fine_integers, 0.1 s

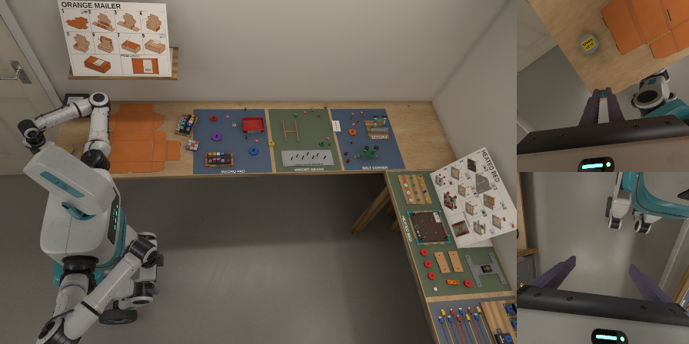R 303 -217 1064, 0 0 -100, 0 100 0, 128. L -220 391 877, 0 0 -100, 92 -39 0, 17. Base. Camera 511 -583 2394, 13 50 -86, 99 -10 10
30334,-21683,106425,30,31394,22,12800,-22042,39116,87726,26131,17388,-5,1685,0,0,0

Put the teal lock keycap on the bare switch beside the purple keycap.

30312,-21688,106389,31,31395,24,12800,-23602,39477,87726,28917,12210,-13,0,13,-1,0
